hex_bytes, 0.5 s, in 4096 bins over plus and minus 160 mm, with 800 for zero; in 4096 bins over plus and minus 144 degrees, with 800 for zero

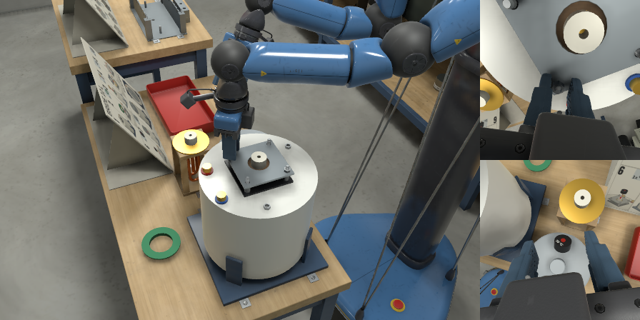R -25 678 980, -36 85 -39, -74 0 67, 56. L -12 683 745, 0 100 0, -23 0 -97, 21. Base. Camera 1691, 1 69 72, 100 -1 0

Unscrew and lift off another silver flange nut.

80080080080080080068B7FF7FF7FA801802A61C74800800800
